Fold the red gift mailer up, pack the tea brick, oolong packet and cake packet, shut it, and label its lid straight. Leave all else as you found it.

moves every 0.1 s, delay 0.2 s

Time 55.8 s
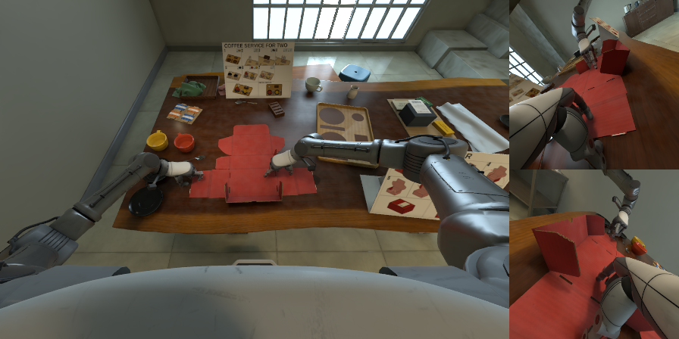C558 R528685360499600501400499496075t508488632i517610635m507547580r489544571e607589313 L430687351515599500409514462026t515479622i517420623m507453580r489456571e377615264 E500557

L515502500
L516502500t500500501
L512501500
L508501499
Ri500488503 L505498498t501495501
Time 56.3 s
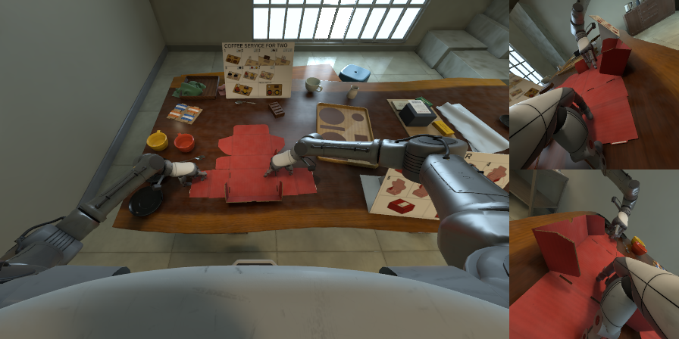C558 R528685360499600501400499496074t509489632i517610635m507547580r489544571e607589313 L434687351514599500409513462028t515481622i517420623m507453580r489456571e378616265 E500557

L504493498t501493501
L505485499t502491500
L506478499500500501500t502490499
L509478500498500506500t502488499
L513482501495501512500t502488498
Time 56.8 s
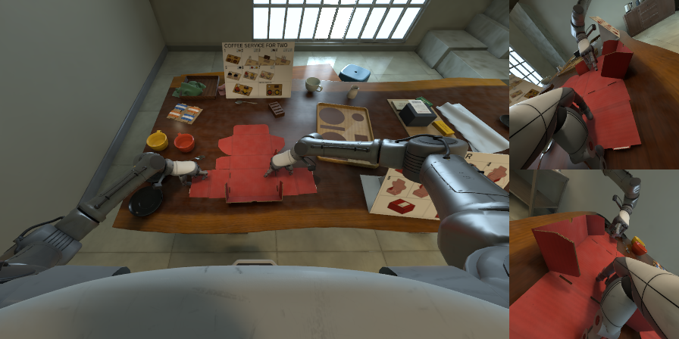C558 R528685360499600501400499496073t509489632i517610635m507547580r489544571e607589313 L435684351514599500409513462032t514485624i517420623m507453580r489456571e378615264 E500557

L516486501493501516500t502488498
Ri500489502 L516490501492501518500t502488498
L516493500492501518500t502488498
L515494500493501518500t502488498
L516496500493501517500
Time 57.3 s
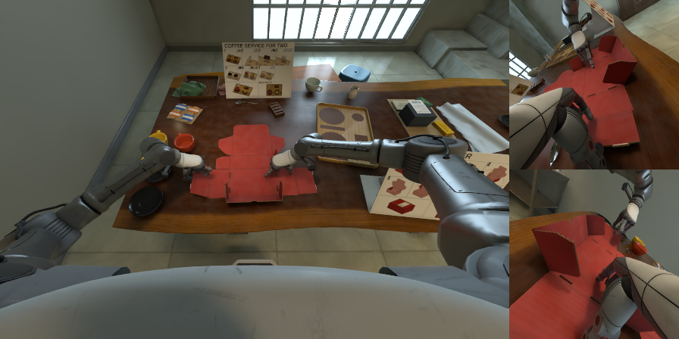C558 R528685360499600501400499496073t509489632i516610635m507547580r489544571e607589313 L439676351492599491408489463028t514481623i517420623m507453580r489456571e378611273 E500557

Ri501488503 L516497500493501517500t502489498
L517498500493501518500
L517498499493501518500
L517499499493501518500
L515501499493501517500
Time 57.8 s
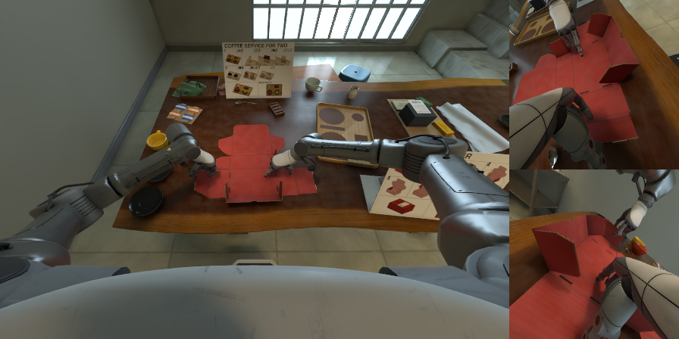C558 R528685360499600501400499496073t509489632i516610635m507547580r489544571e607589313 L444673351461590479416456468026t515479622i517420623m507453580r489456571e388610289 E500557

L508500501497500507500
Ri500488502 L500497504502500494500t501494499
L490496506506499485500
L484496507507499483500t501497500
L481495508507499483500t500499500
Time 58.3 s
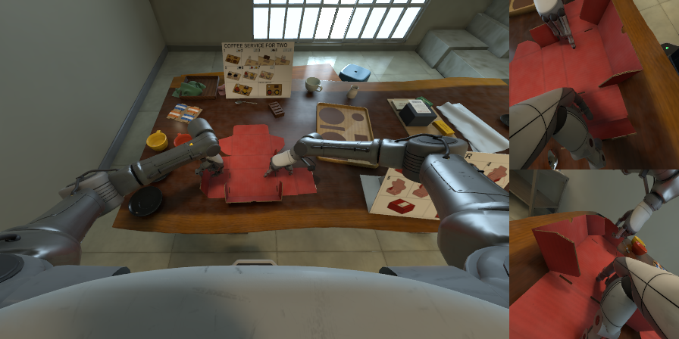C558 R527685360499600501400499496073t509490632i517610635m507547580r489544571e606589313 L448672351445579473426439473022t516475621i517420623m507453580r489456571e395609297 E500557

L481494509506499484500t500501501
L482495509506499484500t500502501
L484495510507499484500t500503501
L490496511507499484500t499505500
L496496512506499484500
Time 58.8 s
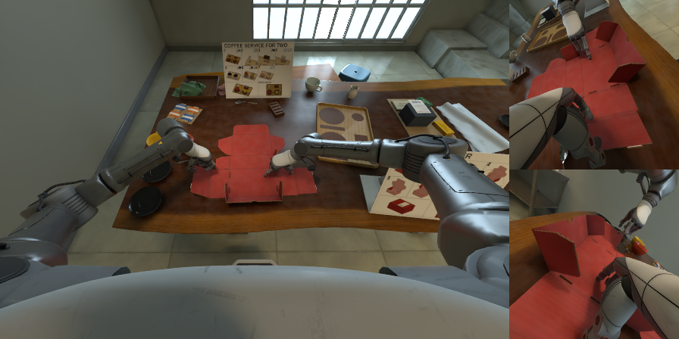C558 R528685360499600501400499496073t509490632i516610634m507547580r489544571e607589313 L440669356474595483411470466021t516473622i517420623m507453580r489456571e383608286 E500557

L502499518506499484500
L506502526507499484500
L511505532507499485500
L512506534506499486500
L510504524504499490500
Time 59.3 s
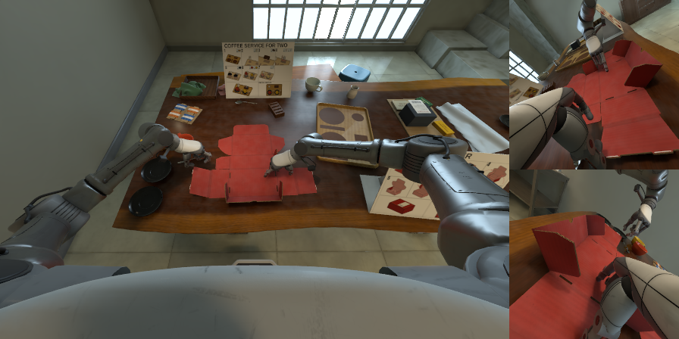C558 R528685360499600501400499496073t509490632i516610634m507547580r489544571e607589313 L440669366504600495407502463025t515478622i517420623m507453580r489456571e381609281 E500557

L505501510
hold
hold
hold
hold
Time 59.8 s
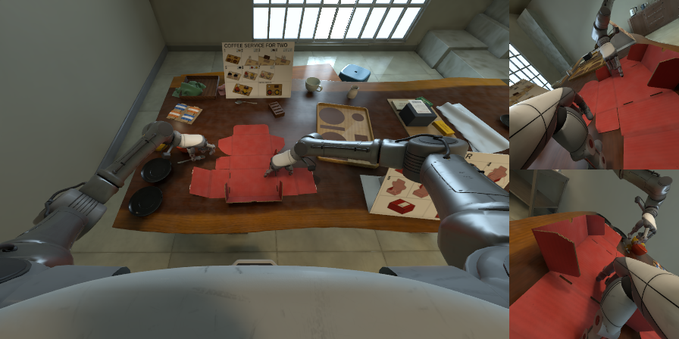C558 R528685360499600501400499496073t509490632i516610634m507547580r489544571e607589313 L444670376518598501409517462025t515478622i517420623m507453580r489456571e387612286 E500557

hold
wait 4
R501498498 L503504501500500499500t500498500i500501500
R498488497 L506509502t501495500i500505500
R488486498t500501501 L507510502501500499500t502492500i501508500
R476488499t500497500i500508499 L506509501t502490501i501510501
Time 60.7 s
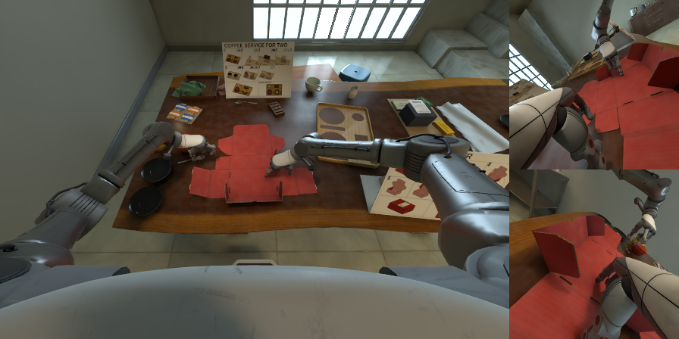C558 R528685360499600500400499496068t509492633i516606635m507547580r489544571e607588312 L444671376519598501409518462025t515478622i517420623m507453580r489456571e388612286 E500557

R465493497i500512498 L506508500t500498500i500502500
R460496496t500497500i500511498e474503513 L506507501t501490498i502510497m500500498r500500498
R460498492i500506498e475504511 L506507501t500499500i500502500m500499500r500501500
R466499486e481505506 L506507501t500498500i500502500m500500501r500500501
R479500474 L507505501t500491498i501508498m500500499r500500499
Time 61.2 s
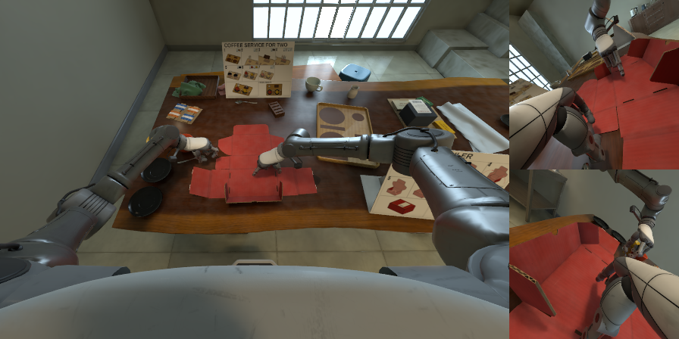C558 R512680358500600500400500496073t509490633i516611635m507547580r489544571e601587316 L448677377520598502409519462008t517467621i519432622m507453579r489456570e392614287 E500557

R492501465 L507503500t500499500i500501500m500500501r500499500
R500504468 L506504499t500497499i500503499m500500499
R501506478 L506504499t499504501i499496502m500500501r500500501
R502508489 L504502500
R501510495 Lm500500501
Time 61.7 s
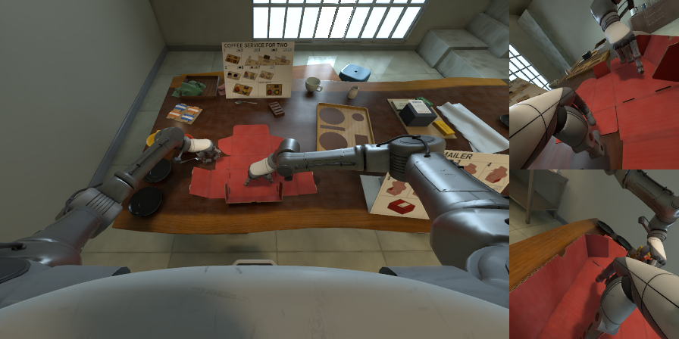C558 R504681345500600500400500496072t509490633i517608636m507547580r489544571e599591315 L451680378520598502409519462003t518463621i519435622m507453579r489456571e394615288 E500557

R501512497 Lt500501501
R501513498
R502509499
Ri500505498
Ri500505498
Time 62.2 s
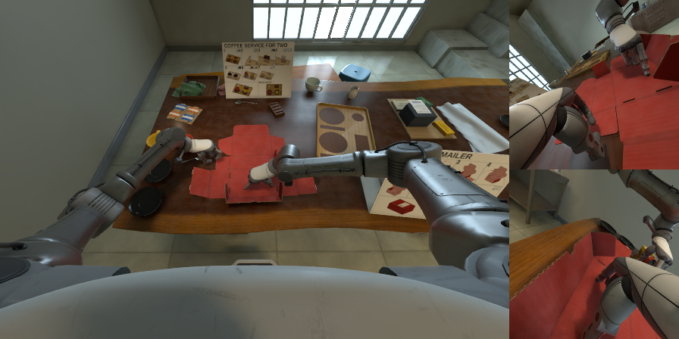C558 R504686344499600501400499496073t509489633i516608635m507547580r489544571e600595313 L451680378520598502409519462006t517465622i518433624m507453580r489456571e395616289 E500557

Rt500501500i500506498
Rt500502501i500507498 Li503506501m498505501r499504501
Li503499503m498500506r498500507
Ri500506498 Li503487504m498497509r498499508
Ri500506498 Li503488504m500497509r498498508
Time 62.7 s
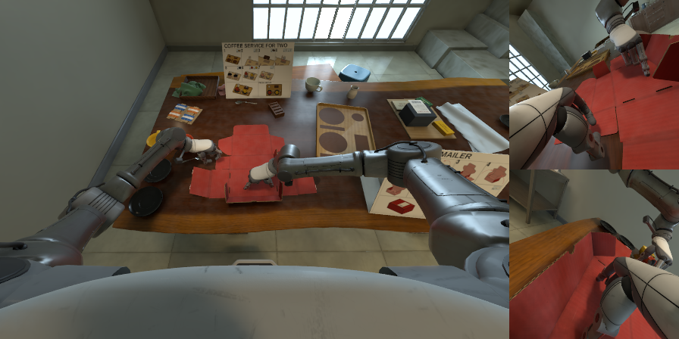C558 R504686344499600501400499496073t509489633i516610635m507547580r489544571e600595313 L451681379520598502409519462005t517465622i519434624m507454581r489457572e396616289 E500557

Li502486504m500496509r499497508
Li502486502m501495509r500497508
Li501486502m500495509r501496508
Li501486501m500494508r501496508
Li501489501m500493508r500495508
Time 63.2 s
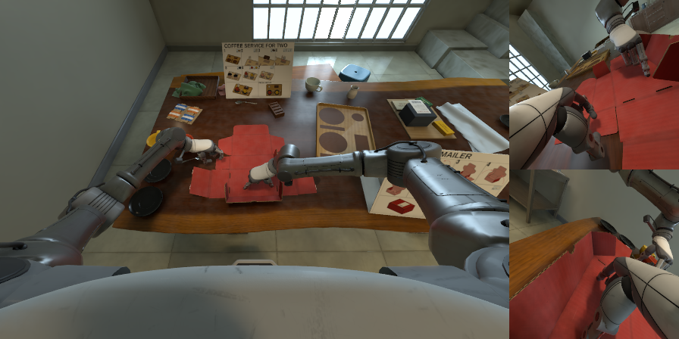C558 R504686344500600501400500496074t509490633i516613634m507547580r489544571e599595314 L451681379520598502409519462015t517465622i523418630m505450594r487455584e396616289 E500557

Li500491501m500493508r500494508
Li500493501m501492508r500494508
Rt500501500 Li500494501m500491507r500493508
Li500494500m500491507r500493507
Li500494500m500490507r500492507
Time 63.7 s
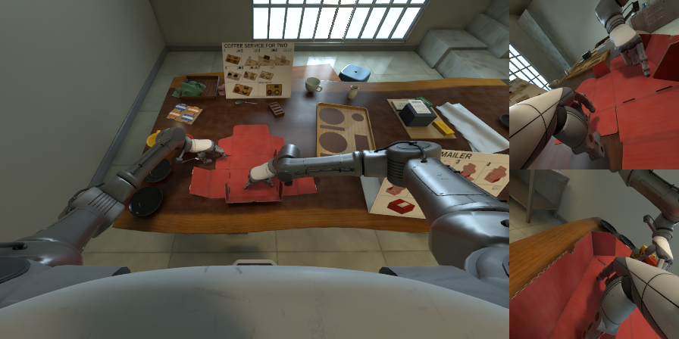C558 R504686344500600501400500496074t509490633i516613634m507547580r489544571e599595314 L451680379520598502409519462030t517465622i524398632m506439609r488446599e396616289 E500557

L501501499i500494500m500490506r500491507
Rt500502500 L501503498i501495500m500489505r500491506
Ri500503499 L500505498i501495500m500489505r500490506
Rt500503500 L500506498i501495499m500488504r500490505
Rt501505501 L500508499i500495500m500488504r500489505
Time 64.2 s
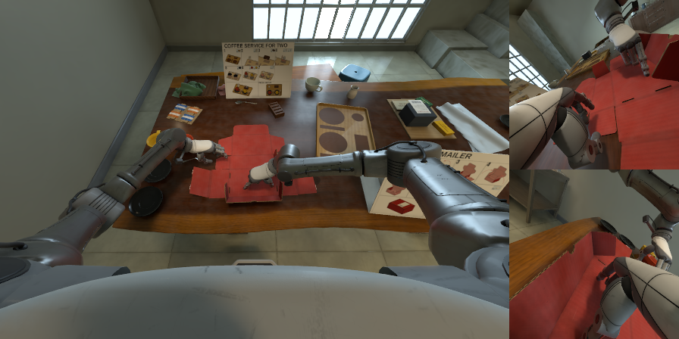C558 R504686344500600501400500496074t509489632i516613634m507547580r489544571e599595314 L451681378520598502409519462043t517465623i525389632m506423619r487433610e396616289 E500557

L501511499i500495499m500487503r500489504
L501512499i500496499m500487502r500488503
L502512499i500494498m500489502r500488503
Ri500502499 L506507500m500492502
L510503500i500496499m500495502r500494503
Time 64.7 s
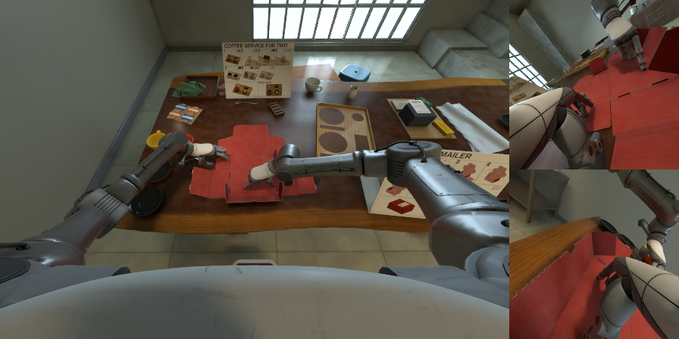C558 R505686344500600501400500496074t509490632i516613634m507547580r489544571e599595314 L451687378520598502409519462057t517465622i526381631m506403625r487416617e398617289 E500557

Ri500501500 L514502500i501496499m500495502r500496503
L515502500i501496498m500496502r500496503
L511501500i501496498m500496502r500496502
Ri501500500 L509502499i500497499m500496502r500495502
L507498499m500496502r500495502
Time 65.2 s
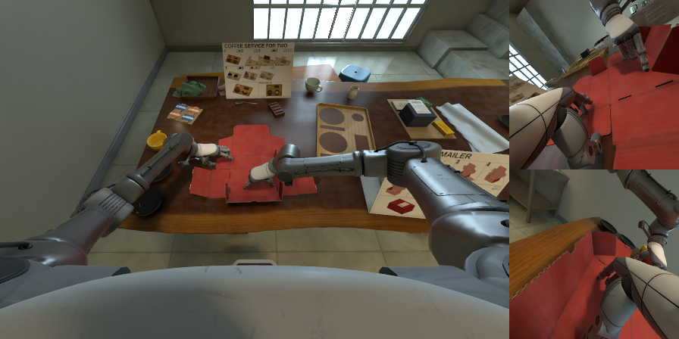C557 R505686344500600501400500496074t509490632i516613634m507547580r489544571e600595314 L456687379519598502409518462066t517466623i526374629m506394628r487406621e401618290 E500557

L507494499m500496502r500496502
L507487499499499500500m500495501r500496502
L508481499499500503500m500495501r500496502
Ri500499500 L511482499497500508500m500495501r500496501
Ri500497501 L513486500495501512500m500495501r500495501
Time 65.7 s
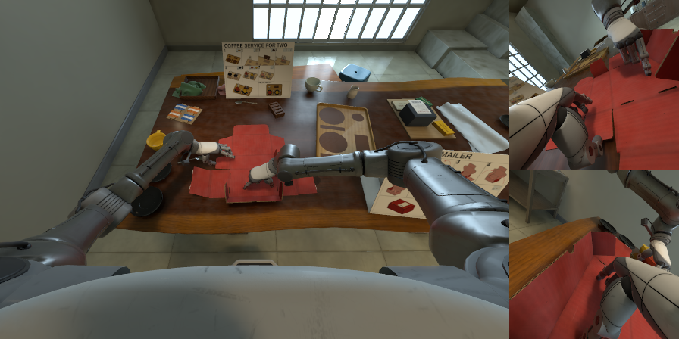C558 R505686344500600500400500497074t509490632i517613634m507547580r489544571e600595313 L457683378518598501409517462074t516470625i526373629m506387631r487399625e400618290 E500557

Ri500496501 L515489501493501514500m500495501r500495501
Ri500494502 L515492500493500515500m500495501r500496501
Ri500493502 L514494500494500515500m500495500r500496501
Ri500492502 L511497499495500513500m500495500r500496501
Ri501490503 L503499499499500502500m500495500r500496501
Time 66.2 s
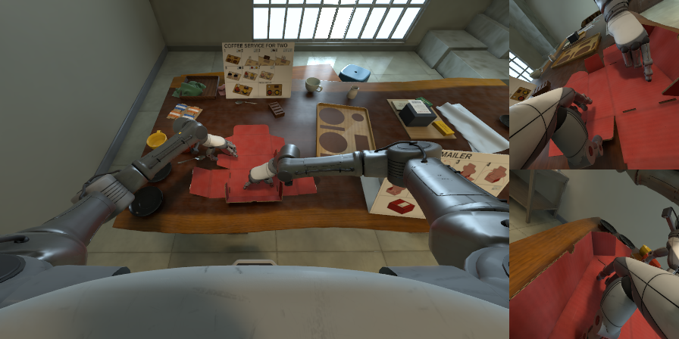C558 R505686344500600501400500496074t509490632i516613634m507547580r489544571e600595313 L460677378493599491408491463078t516469625i526373629m506378632r487391627e401613297 E500557

Ri501489503 L496500498504500490500m500496500r500495500
Ri501488503 L487501498506499484500m500496500r500495500
Ri501487503 L482502498507498483500m500496500r500495500
Ri501486503 L480503498507498483500r500496500
L483505498506499484500m500498500r500496500
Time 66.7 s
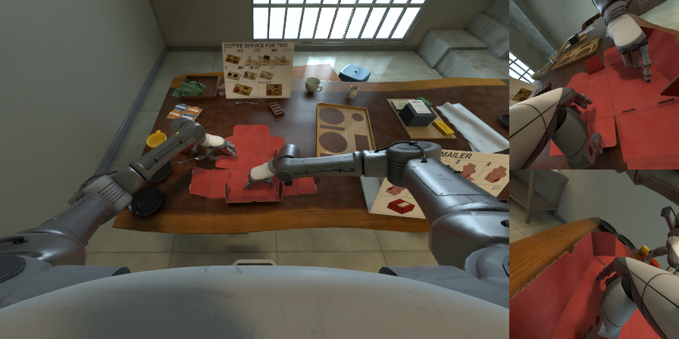C558 R504685344499600501400499496074t509489632i516612634m507547580r489544571e599595313 L458677378501600494407499462078t517466623i526373629m506371632r487384627e400612296 E500557

R502508498 L489510499505499488500r500496500
L495516500503499493500r500495500
L499521499501500497500r500495499
L500521499r500495499
L504513500500500500500r500495499
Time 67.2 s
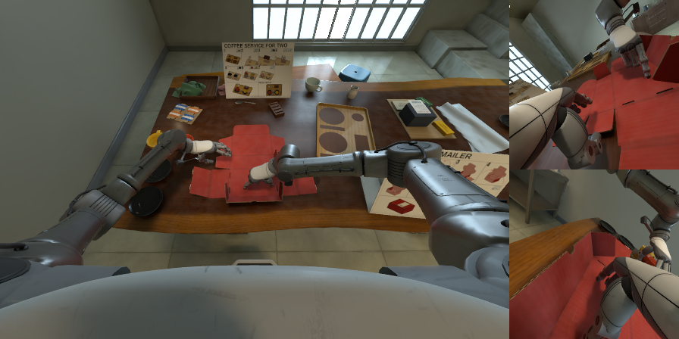C558 R504685344499600501400499496074t509489632i516611634m507547580r489544571e600595313 L453682378522597503410522462079t517465623i526373629m506368632r487376627e396617288 E500557

L508503501
L511499500
L514498500
L513491500
L512483500
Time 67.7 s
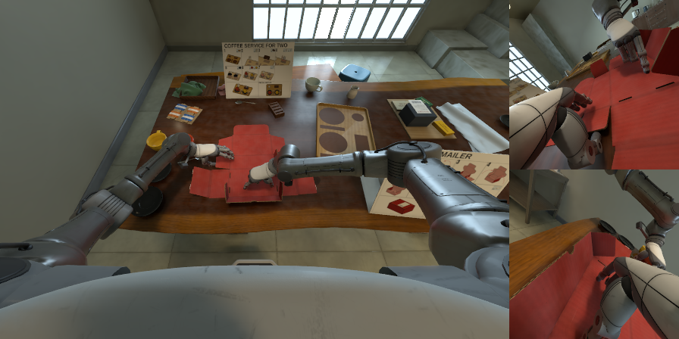C558 R504685344499600501400499496074t509489632i516611634m507547580r489544571e600595313 L456687378523597503410522462078t517465622i526373629m506368632r487370626e400619289 E500557

L513478500
L517477500
L521479501
L525484501501500499500
L528490500503500499500
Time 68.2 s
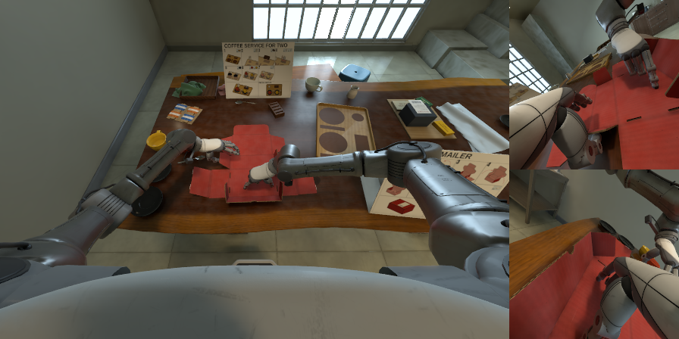C558 R504685344499600501400499496074t509489632i516611634m507547580r489544571e600595313 L464677378523597503410522462079t517466623i526373629m506368632r487370626e400618289 E500557

Ri501487503 L528496499505500498500
L526501500506500495500
L525506500506500492500
L521510500505500490500
L518512499505500490500
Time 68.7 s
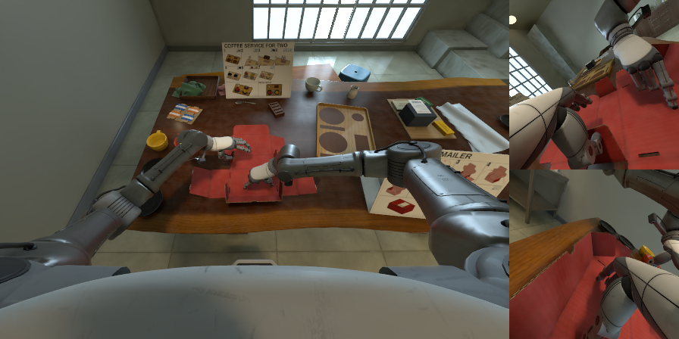C558 R504685344499600501400499496074t509489632i516611634m507547580r489544571e599595313 L478675379528596510412530464079t517466623i526373629m506368632r487370626e404621289 E500557

L513514499504499491500
L510515499503499492500
L507513500502500494500
L505510500502500496500
L503506499
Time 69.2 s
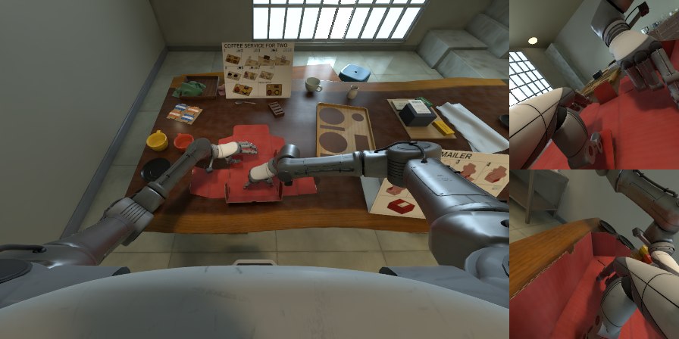C558 R504685344499600501400499496074t509489632i516611634m507547580r489544571e599595313 L486681379543589517418546466078t517465622i526373629m506368632r487370626e412626286 E500557

L500501499500501501500
L497495499500503507500
L495490500499505512500
L493486499499506515500
L491486499499507515500
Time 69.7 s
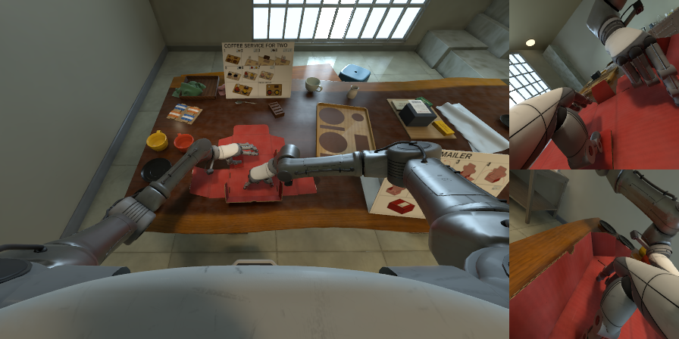C558 R504685344499600501400499496074t509489632i516611634m507547580r489544571e599595313 L487683379542589517417545468078t517464622i526373629m506368632r487370626e413626287 E500557

L490488500499507515500
L489492501499507516500
L488495502499507516500
L487498502498507515500
L487500501498506515500
